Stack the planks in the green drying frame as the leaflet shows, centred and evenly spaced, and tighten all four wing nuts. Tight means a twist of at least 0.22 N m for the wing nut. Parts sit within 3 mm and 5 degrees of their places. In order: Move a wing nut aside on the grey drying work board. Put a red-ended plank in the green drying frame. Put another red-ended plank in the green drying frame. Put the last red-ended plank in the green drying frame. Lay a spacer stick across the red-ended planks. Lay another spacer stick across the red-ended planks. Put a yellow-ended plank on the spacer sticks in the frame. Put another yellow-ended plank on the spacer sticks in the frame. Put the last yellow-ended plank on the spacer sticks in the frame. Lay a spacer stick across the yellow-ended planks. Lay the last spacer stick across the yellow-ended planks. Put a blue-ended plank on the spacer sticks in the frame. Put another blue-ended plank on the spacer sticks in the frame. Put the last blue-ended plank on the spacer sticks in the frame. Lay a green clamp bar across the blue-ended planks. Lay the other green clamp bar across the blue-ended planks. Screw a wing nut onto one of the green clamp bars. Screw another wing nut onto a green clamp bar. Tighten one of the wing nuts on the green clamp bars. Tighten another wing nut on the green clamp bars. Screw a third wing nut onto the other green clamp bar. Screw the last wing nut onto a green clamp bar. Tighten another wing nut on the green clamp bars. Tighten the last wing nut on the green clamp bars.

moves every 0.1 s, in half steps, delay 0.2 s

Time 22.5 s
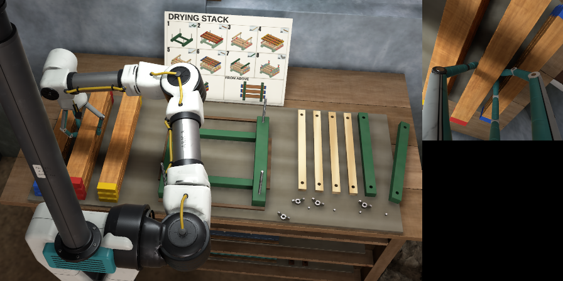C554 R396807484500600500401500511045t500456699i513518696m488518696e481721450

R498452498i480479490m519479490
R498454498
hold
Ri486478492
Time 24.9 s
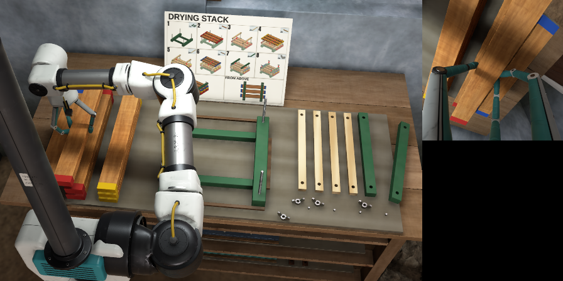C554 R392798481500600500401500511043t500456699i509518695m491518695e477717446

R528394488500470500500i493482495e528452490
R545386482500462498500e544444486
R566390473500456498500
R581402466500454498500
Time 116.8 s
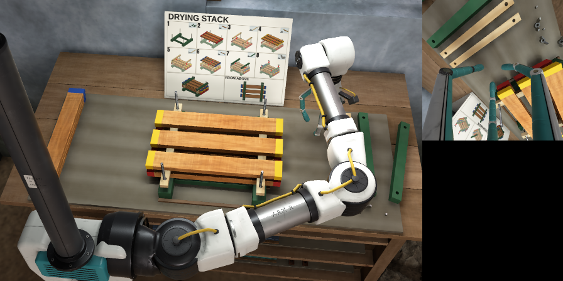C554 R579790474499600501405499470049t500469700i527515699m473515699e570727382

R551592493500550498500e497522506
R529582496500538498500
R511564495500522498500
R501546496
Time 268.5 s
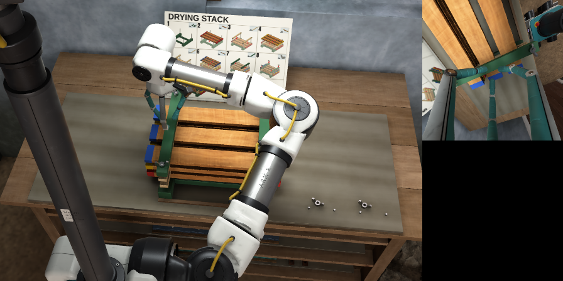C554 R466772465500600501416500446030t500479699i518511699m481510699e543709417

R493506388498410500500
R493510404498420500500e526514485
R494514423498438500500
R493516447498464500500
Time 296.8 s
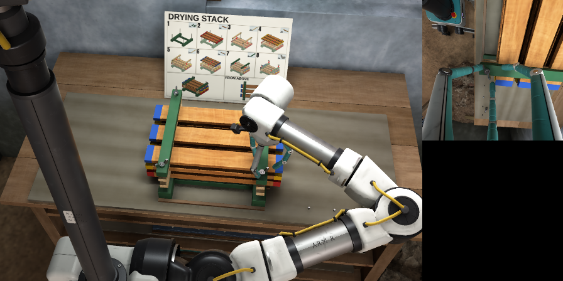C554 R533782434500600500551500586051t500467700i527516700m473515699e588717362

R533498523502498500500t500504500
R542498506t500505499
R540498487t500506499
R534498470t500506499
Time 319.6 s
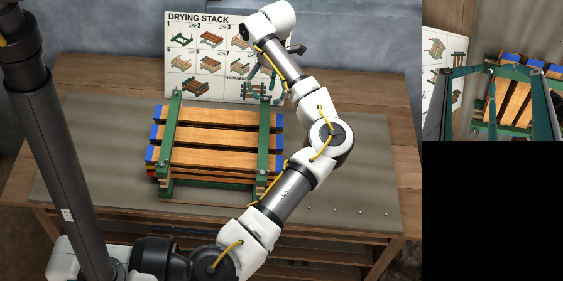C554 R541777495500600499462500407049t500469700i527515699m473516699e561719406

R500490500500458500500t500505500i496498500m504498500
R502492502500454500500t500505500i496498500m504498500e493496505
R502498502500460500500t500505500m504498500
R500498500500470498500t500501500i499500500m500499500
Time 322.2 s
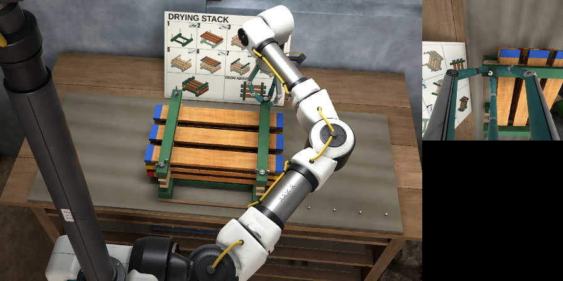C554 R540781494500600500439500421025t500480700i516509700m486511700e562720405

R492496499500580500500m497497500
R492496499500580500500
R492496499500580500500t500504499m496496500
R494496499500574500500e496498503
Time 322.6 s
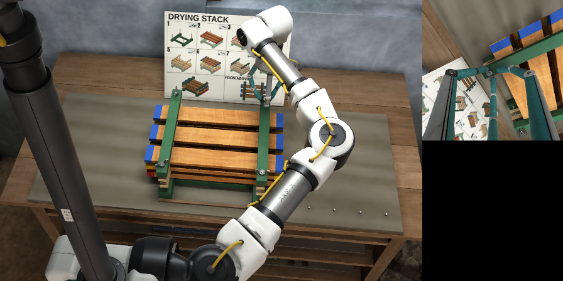C554 R539781494500600500409500459024t500480700i516509700m486511699e562719405

R494496499500568500500t500504499
R494496499500558500500t500505499m495495500
R494496499500552500500
R496496499500544500500t500505499
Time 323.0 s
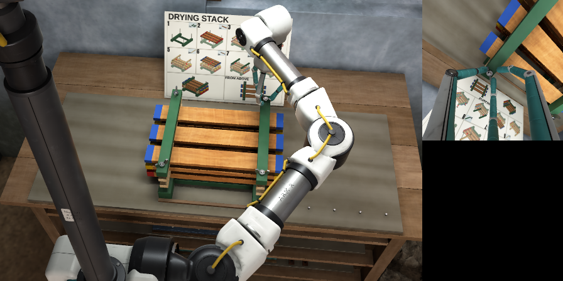C554 R538781495500600500400500502024t500480700i516509700m486511699e561719406

R496496499500538500500t500505499
R496496499500532500500m495494500
R496496497500530500500t500506499
R496496497500528500500m494494500e496494503
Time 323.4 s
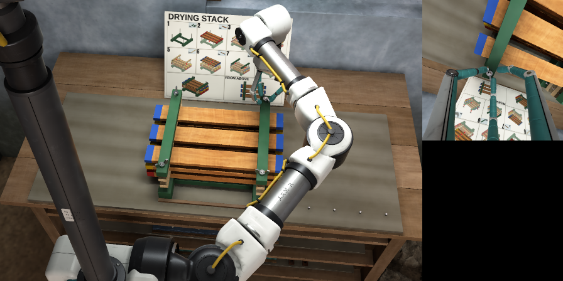C554 R538781495499600500404500528024t500480700i516509700m485511699e561719406

R496496497500526500500m494493500
R496496499500526500500
R496496499500524500500t500506498
R496496499500520500500m494493500
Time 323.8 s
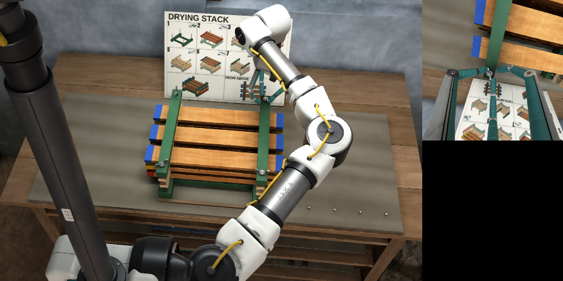C554 R538781495499600500410500543024t500481700i516509700m484511699e561718406

R496496497500516500500m494492500
R496496497500512500500
R496496497500510498500
R496496497500510498500t500507498
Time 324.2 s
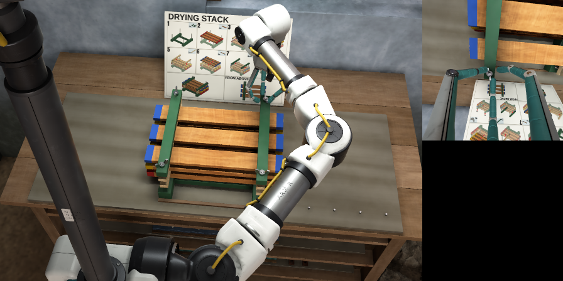C554 R538781496499600499415500553024t500481700i516509700m484510699e560718406

R496496497500510500500
R498496498500510500500
R498496498500508500500m494492501
R496496497500510500500
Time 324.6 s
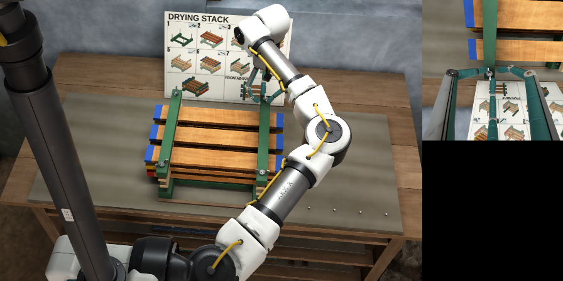C554 R538781496500600499418500557024t500481700i516509700m484510699e560718407

R496496497500510500500m494491500
R498496498500510500500
R498496498500510500500
R496496497500516500500
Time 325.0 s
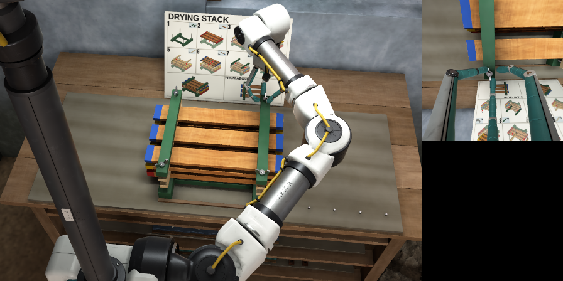C554 R538781496500600499421500562024t500481700i516509700m484510700e560718407

R496496497500522500500t500508498
R496496499500526500500
R498496500500526500500
R498496500500526500500m494490500
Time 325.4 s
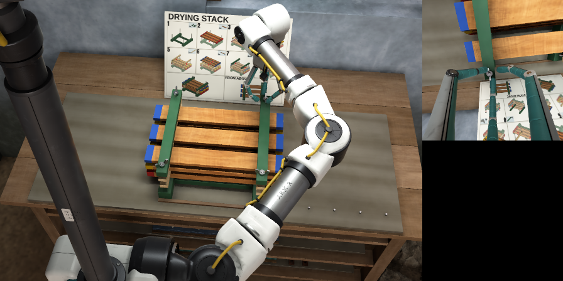C554 R538781496499600499427500569024t500481700i516509700m484510700e560718407

R496496499500526500500
R496496499500526500500
R498496498500526498500t500508497m494490499e496496503
R498496498500522498500
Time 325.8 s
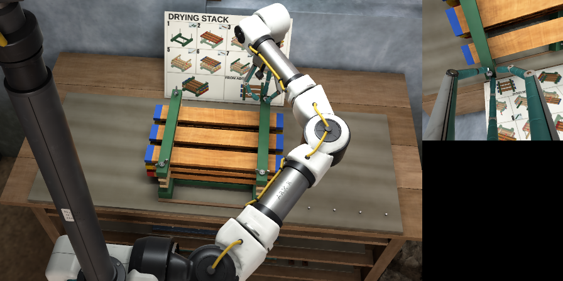C554 R538781497499600499439500579024t500481700i516509700m484510700e560718407

R496496497500516500500
R498496498502512500500t500508498
R498496498502510500500
R498496498500510500500t500509498
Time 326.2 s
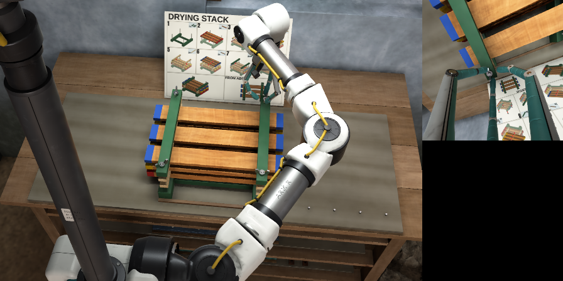C554 R538781497500600499448500586024t500481699i516509700m484510699e559717407

R496496497500510500500
R496496497500510500500m493489500
R496496497500510500500
R498496498500510500500
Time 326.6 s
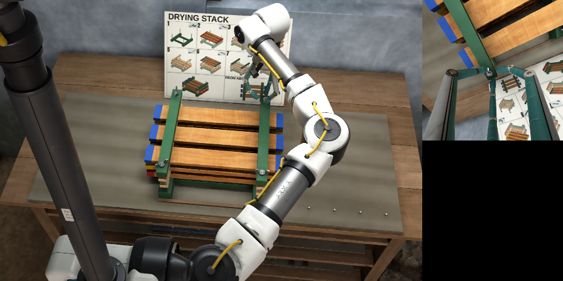C554 R538781497500600500453500588024t500481700i516509700m484510699e559717407

R498496498500510500500
R498496498500510500500
R498496498500512500500
R498496498500516500500t500509497
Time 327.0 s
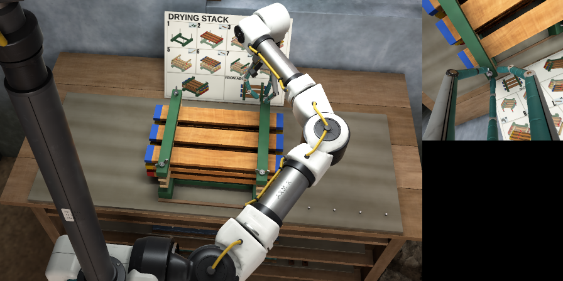C554 R538781497499600500457500590024t500481700i516509700m484510700e559717407

R498496498500522500500m493488499
R498496500500526500500t500510497
R498496500500526500500
R498496498500522500500
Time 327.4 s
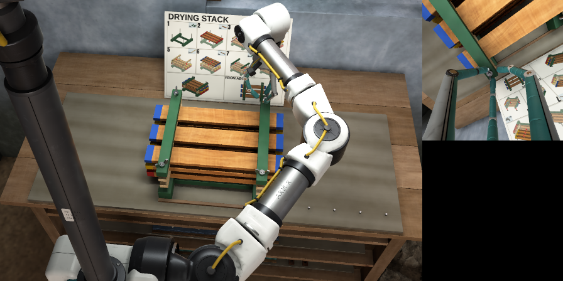C554 R538781497499600500466500594024t500481699i516509700m484510699e559717407

R496496497500516500500
R496496497500512500500
R496496497500510500500
R498496498500510500500
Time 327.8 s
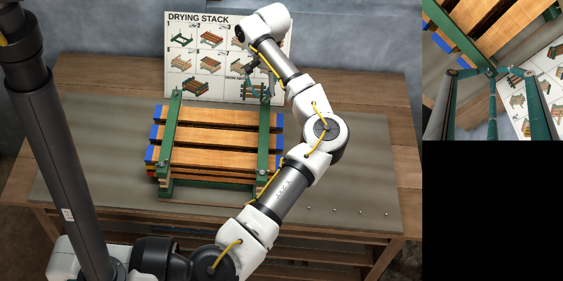C554 R538781497499600500477500597024t500481699i516509700m484510699e559717408

R498496498502510500500m492487500
R498496498502512498500e497496504
R496496497500512498500
R496496497500510500500
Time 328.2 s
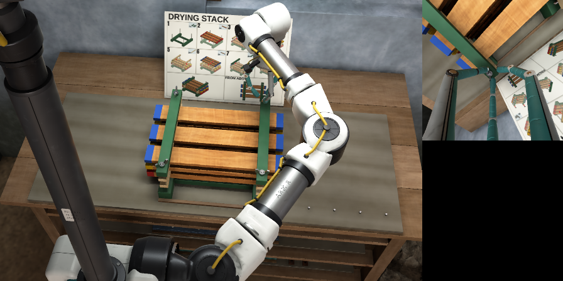C554 R538781498499600500482500598024t500481699i516509700m484510699e559718408

R498496498500510500500
R498496498500510500500
R498496498500512500500
R498496498500516500500
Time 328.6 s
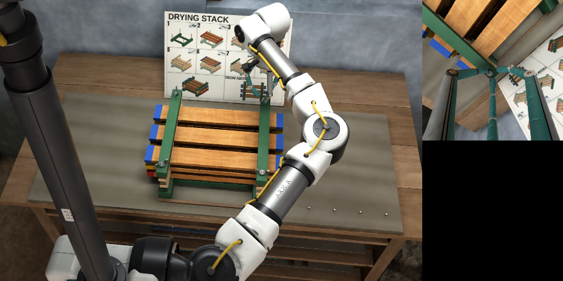C554 R538781498500600500487500599024t500481699i516509700m485510700e559717407

R498496498500522500500t500511498m492486499
R498496498500526500500
R498496500500528500500m491486499
R498496498500528500500t500511497
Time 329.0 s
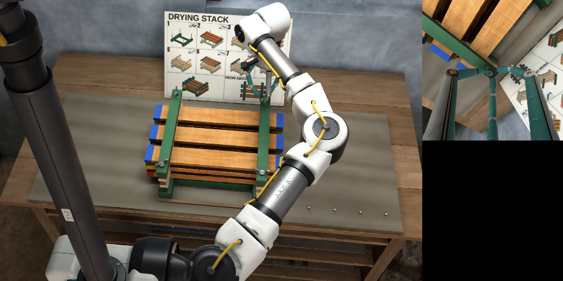C554 R538781498500600500496500600024t500481700i516509700m485510700e559717408

R498496498500528500500
R496496497500498500500
Rt500512496m488484499
Rm488483499
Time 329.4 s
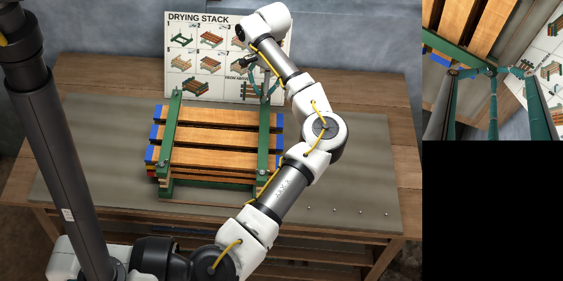C554 R538781498499600499511501599024t500481700i516509700m487512699e558717408

Rm488483499
Rt500512496
Rt500511496i501501500m487484499
R497496496500492500500t500509496i503502500m485485499
R495496495500478500500m484485499
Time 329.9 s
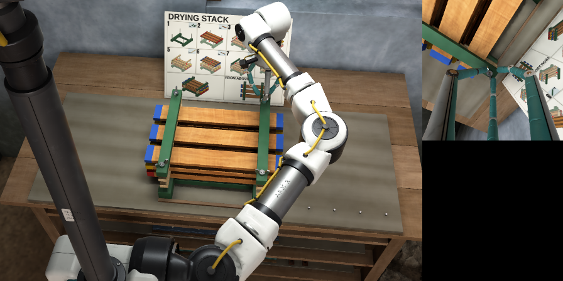C554 R538781498499600499504501600024t500481700i516509700m485510699e558717408

R495496493500466500500t500508496m484485499
R497494494500462500500t500508497m484486500
R499484494500470500500m485488500
R499470492500480500500t500507498
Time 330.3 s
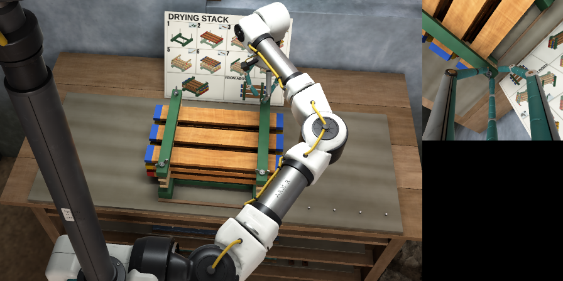C554 R538781498499600499489501599027t500481698i519511700m482508699e558718408

R501458478500472498500t500506499m488491500e508484489
R499452460502454498500t500505499e524482475
R497462435500430500500t500496501m501501500e539490461
R492474420500414500500t500493502m509508500e551500448
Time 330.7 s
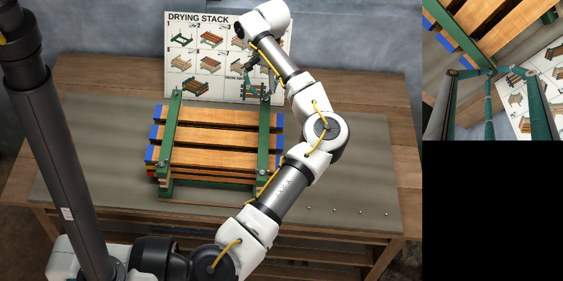C554 R538777496500600499471500596031t500487697i519511700m469498699e559716407

R492484410500406500500t500493502m511510500e556506441
R492486406500402500500m509508500e555508439
R492488404500402500500e551506438
R491494404498402500500
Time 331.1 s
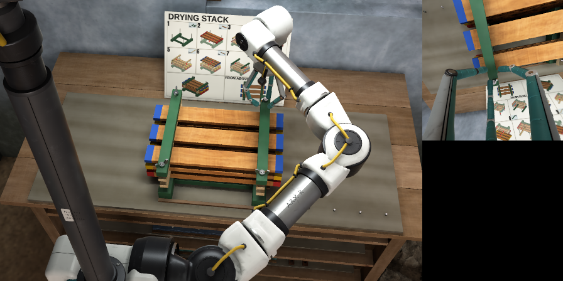C554 R537773482500600501427500569030t500480699i519511700m478508699e568715398

R491496404498402500500
R491496404498402500500
R493496404498402500500
R493500404498402500500
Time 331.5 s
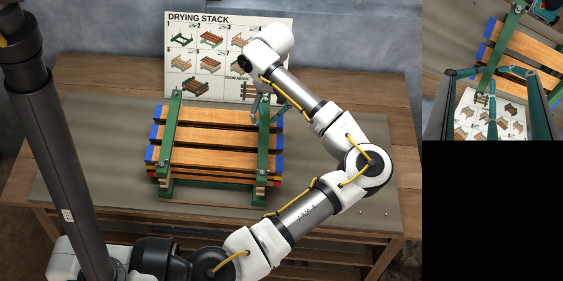C554 R536772466500600501401500515030t500479699i519511700m481511699e577717386

R493500404498402502500e533514436
R493502404498402502500e531510432
R492502406498404500500
R492504408498406500500
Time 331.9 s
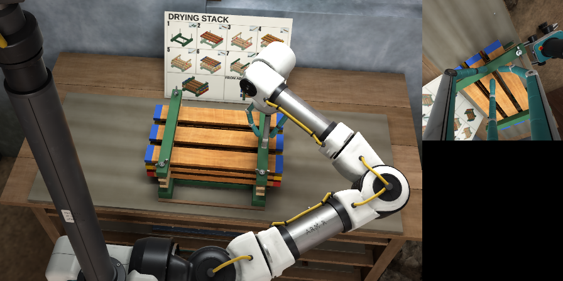C554 R535772449500600500410500456030t500479699i519511700m481511699e583720375

R493508418498418500500
R493510430498430500500
R493514449498454500500
R495514465
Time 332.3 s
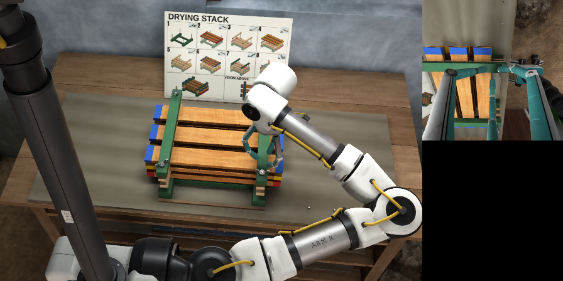C554 R534774433500600500447500415030t500479699i519511700m481511699e588722364

R497512479
hold
R497500496
R496498499500500500500
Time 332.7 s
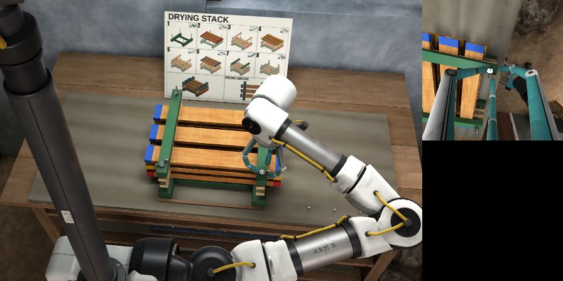C554 R534776427500600500460500408030t500479699i519511700m481511699e590724359

hold
hold
R498496498
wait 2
R498502498500506500500i499499499
R498506500500512500500t500505499i491495497m508496498
R496512497500516500500t500501500i498498500m502499500
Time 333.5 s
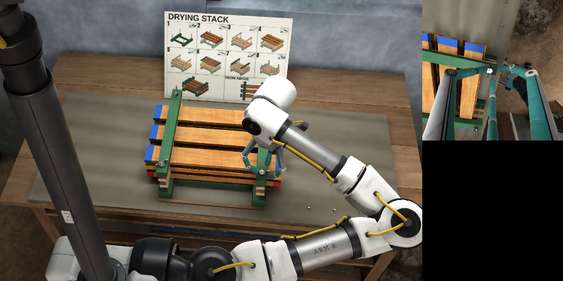C554 R534776427500600499460500408030t500479699i519511700m481511699e590724358

R496514497500516500500t500505499i494496499m506497499
R496514497500516500500t500512496i486492495m514492495
R496512497500516500500t500501500i499499500m501499500
R496510497502516500500t500495502i507504502m494503502
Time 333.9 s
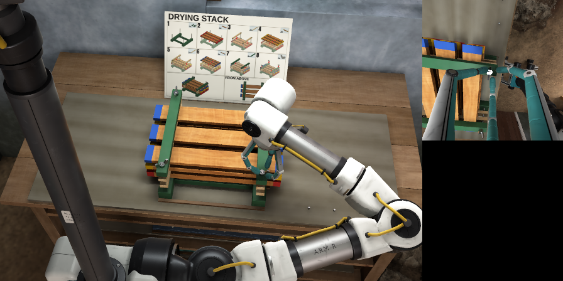C554 R533779427500600499452499412018t500483698i512507698m487508698e590724358

R497508496500520500500t500491504
R496506497500536500500t500493503
R494500497500552500500t500498501
R492498499500566500500t500501499e503494494
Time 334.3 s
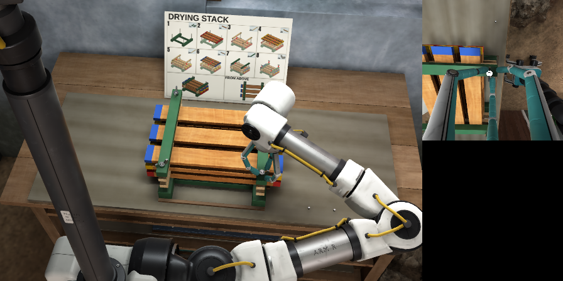C554 R533781427500600500442500419023t500481700i515509699m485509699e590725358

R492496499500574500500t500502499
R492496499500578500500
R492496499500580500500t500503499
R492496499500580500500t500504499m496497500
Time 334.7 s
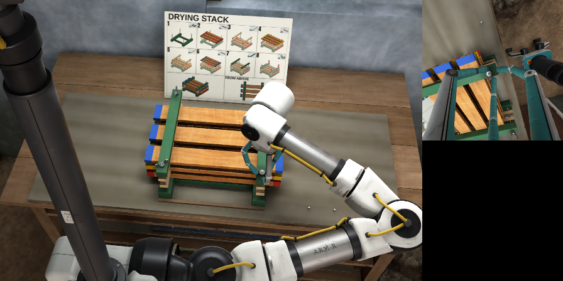C554 R532781427499600500415499448025t500479700i516509699m487512699e590724358

R492496501500580500500m495496501
R492496501500580500500t500504499
R492496503500578500500t500505499m495495501
R494498503500574500500m494495501e500494500
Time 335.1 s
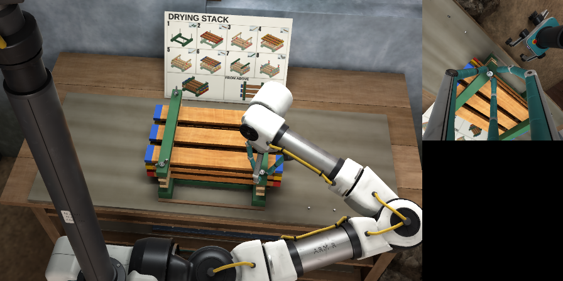C554 R531781427499600500400499494025t500479700i516509699m487512699e590724358

R494498503500568500500t500506499m494494501
R496496501500560500500m493494500
R496496501500552500500t500506498
R496496501500544500500t500507498m493494500
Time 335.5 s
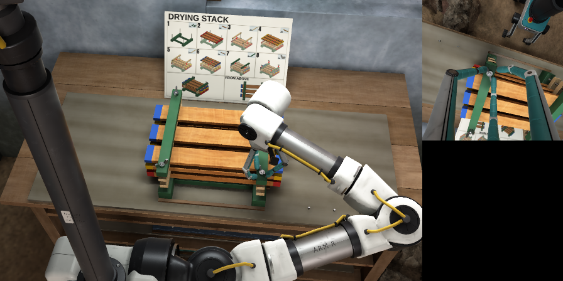C554 R531781428499600500407499537024t500480700i516509699m486511700e590723359

R496498501500538498500m492493501
R498496502500532498500t500507498
R498496502500528500500m492493501
R498496502500526500500t500508498
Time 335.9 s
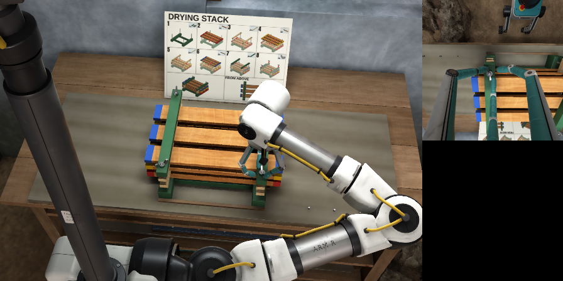C554 R530781429500600500420500560024t500480700i516509699m486510699e589723360

R498496500500526500500m491493500
R498496500500526500500
R498496500500528500500t500508497m491492500
R498496502500528500500
